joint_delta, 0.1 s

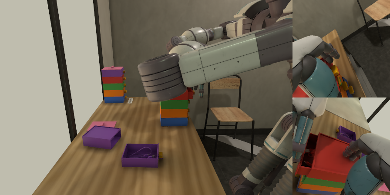R joints 104 100 -96 128 114 -55 -55, 416 -394 228, -1 2 -100, 32 95 1, 119, tips 21 -19 149, 30 135 151, 6 135 151. L joints 95 6 -94 128 54 -64 36, 293 -280 206, 0 1 -100, -1 100 1, 119, tips 22 19 149, 30 -135 150, 6 -136 152. Torso joints 500. Base. Camera 540 757 509, 3 -95 -31, -100 -3 -3

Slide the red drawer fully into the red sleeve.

R499497501500491495509500t500500500m500497502 L506511504484517515475500t500500500i500500500m500500500 B500500500
